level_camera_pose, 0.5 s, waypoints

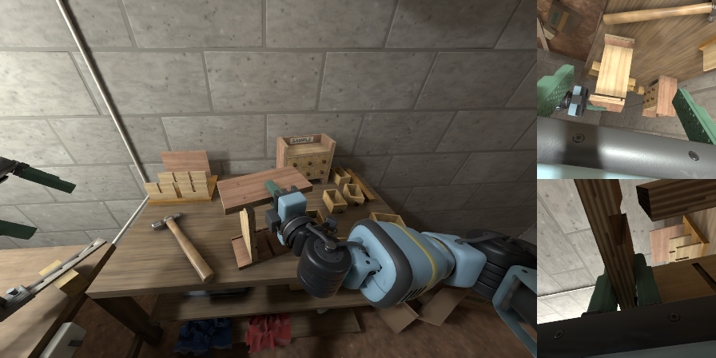R 4 270 346, -38 2 92, 1 100 -1, 18. L -405 227 242, 66 72 22, -31 -1 95, 110. Base. Head -4 35. Camera 1332, 0 57 82, 100 0 0
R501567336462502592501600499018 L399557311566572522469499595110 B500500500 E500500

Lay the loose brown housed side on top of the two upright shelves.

R502569337463500593500600500000 E501500
